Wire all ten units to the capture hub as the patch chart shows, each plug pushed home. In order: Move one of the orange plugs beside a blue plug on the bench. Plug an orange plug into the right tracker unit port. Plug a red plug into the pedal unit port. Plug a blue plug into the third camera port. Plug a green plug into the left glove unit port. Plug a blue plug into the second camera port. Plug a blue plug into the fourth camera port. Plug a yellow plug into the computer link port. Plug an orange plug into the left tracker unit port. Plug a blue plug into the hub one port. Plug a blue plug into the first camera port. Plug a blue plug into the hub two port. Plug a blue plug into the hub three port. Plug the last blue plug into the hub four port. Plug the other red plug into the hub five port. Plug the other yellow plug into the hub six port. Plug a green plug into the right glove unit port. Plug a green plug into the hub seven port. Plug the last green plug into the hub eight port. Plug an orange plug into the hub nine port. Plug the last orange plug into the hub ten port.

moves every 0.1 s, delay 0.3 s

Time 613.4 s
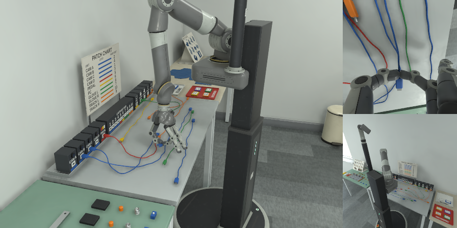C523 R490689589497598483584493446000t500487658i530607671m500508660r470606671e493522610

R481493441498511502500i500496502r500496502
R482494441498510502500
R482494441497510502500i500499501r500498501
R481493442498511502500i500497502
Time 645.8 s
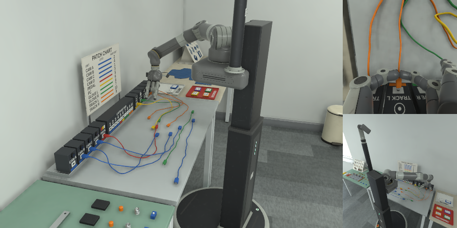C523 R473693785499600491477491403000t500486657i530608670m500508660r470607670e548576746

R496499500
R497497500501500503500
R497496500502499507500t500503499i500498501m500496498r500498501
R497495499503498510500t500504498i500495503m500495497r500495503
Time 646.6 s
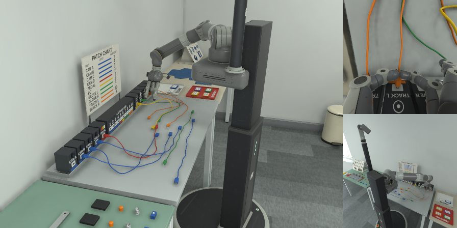C523 R472692785488599494480491402000t500486658i530603672m500508660r470603672e556575748

R491498501t500506497i500496502r500497502
R490498501
R491498500500499501500
R492498500
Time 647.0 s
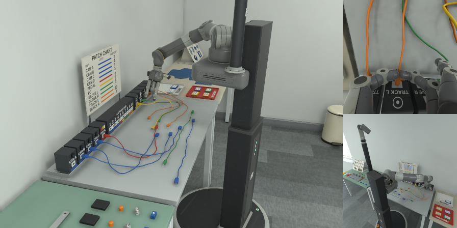C523 R471691785485599494481491402000t500486658i530596676m500508660r470596675e557575748

Re498504500
hold
hold
hold
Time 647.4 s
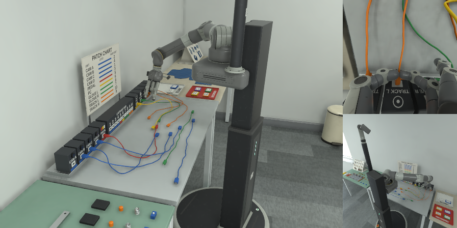C523 R470691785485599494481491402000t500486659i530595676m500508660r470595676e557576748

R496498499i500501499m500493496r500501499
R500499498t500502498i500511494m500499498r500511494
Rt500496499i500517491m500506499r500520489
R500499499t500494499i500522486m500510500r500520488
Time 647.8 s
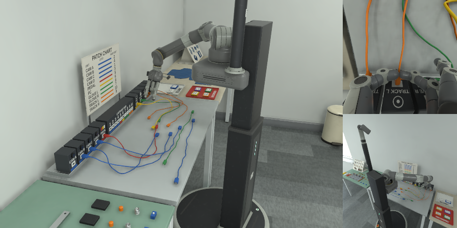C523 R470691785484599494481491402000t500485659i530595676m500508660r470595676e557577748

Rt500494500i500518487m500510501r500516489
R500497500t500495500i500514489r500511491
R502487496500501500500t500496500r500508493
R504477488500504500500
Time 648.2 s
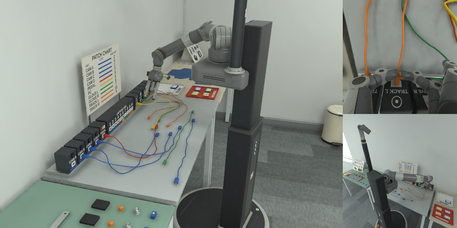C523 R470691785484599494482491402012t500481658i530617663m500516660r470617664e558576748

R505479470500510500500t500500499r500504496e517475501
R505487454500516499500t500501500e518478500
R504491447500519499500
R504492446500519499500e511484499
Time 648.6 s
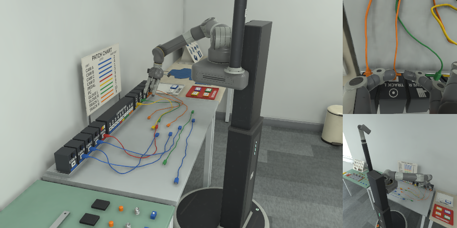C523 R471684778483599496474491404018t500478658i530625656m500519660r470622660e563568748

R504492445499519499500e509489499
R504492445499520500500e502486498
R503494443499521499500e496487498
R503495441499521499500e492494499
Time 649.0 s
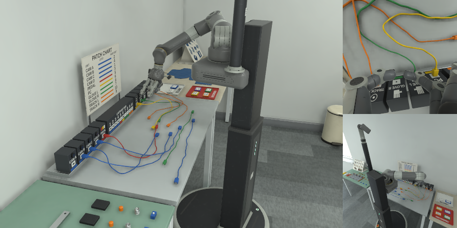C523 R474680754484599501447492416017t500479658i530625656m500519660r470622660e569560748

R503497441499521499500e491501501
R503499441499522499500e484507501
R503501440499522499500e479511501
R503502441499521499500e474515500
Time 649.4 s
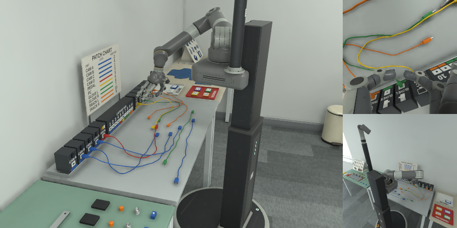C523 R475678728485599506423492437017t500479658i530625656m500519660r470622660e566557747

R503503440499521499500e471521500
R503505441499521499500
R504506441500521499500
R504507441500521499500
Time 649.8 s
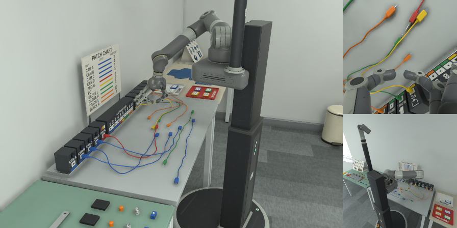C523 R477678702489599509406493467017t500479658i530625656m500519660r470622660e555564747

R504508441499521500500e457535487
R504509441499521500500e457540483
R504509444499520500500e455533479
R503508449500518499500e450516475
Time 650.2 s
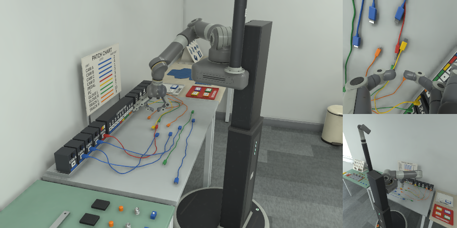C523 R479681675493599511400493499017t500479658i530625656m500519660r470622660e536576743

R502507457500515499500e455508475
R502506467499511500500e469506480
R503504477499508500500e479503486
R501502486499505500500e486499490
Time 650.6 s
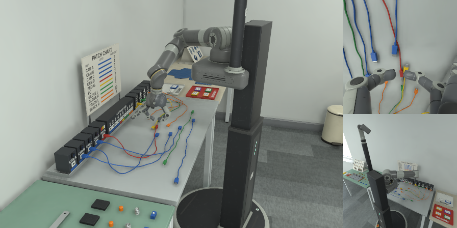C523 R481685653497599513404494528017t500479658i530625656m500519660r470622660e515586732

R500501492499503500500e493497496
R500501496e498500499
hold
hold
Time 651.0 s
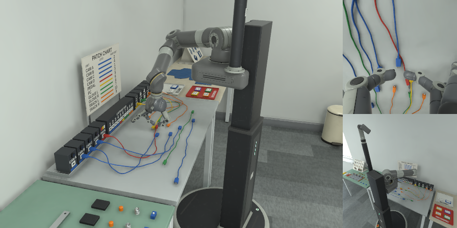C523 R482686645498599512407494537017t500479658i530625656m500519660r470622660e508586727

hold
R499509497500498500500r500503497
R498518494500497500500t500502499i500498502m500497498r500502498
R497524493501497500500t500502500i500499500m500498500r500503497
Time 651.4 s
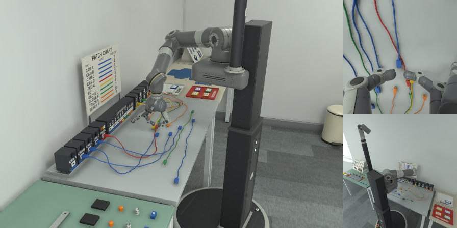C523 R482687645498599512407494537017t500479658i530625656m500519660r470622660e508587727

R497527494501497500500i500498501m500497499r500503497e485504487
R499521496t500503499i500496504m500495498r500500499e489500491
R500513499t500501500i500501499m500499500r500504496
R500508500i500502499m500501501r500503497
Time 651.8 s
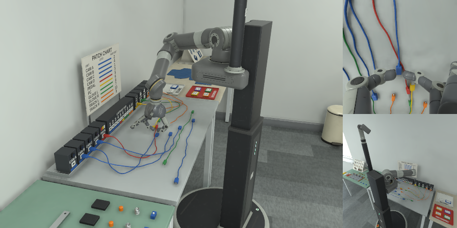C523 R480697642498599513406494532013t500480657i530623658m500517659r470621661e503590722

R500504500r500507494
R500502500m500502501
R501501500r500505496
R505500499r500503497
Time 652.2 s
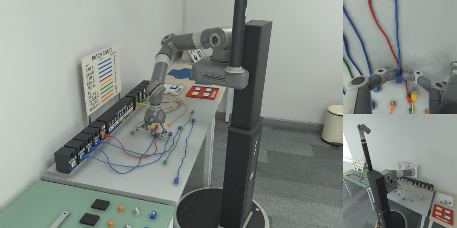C523 R480701642498599512405494532011t500481657i530625657m500516659r470619662e502591721

R509500497r500501499
R511501496
R510501497
R504503499
